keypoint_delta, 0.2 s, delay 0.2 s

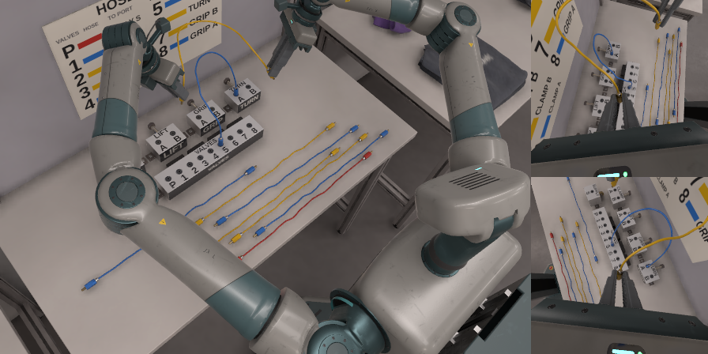R 102 924 879, -35 92 -16, -23 8 97, 13. L -136 916 772, 34 90 28, 85 -17 -50, 13. Base. Camera 2038, 8 86 50, 100 -9 0

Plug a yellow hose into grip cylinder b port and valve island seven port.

R475579457425462525435457501 L553552567490468580510459566 B500500500
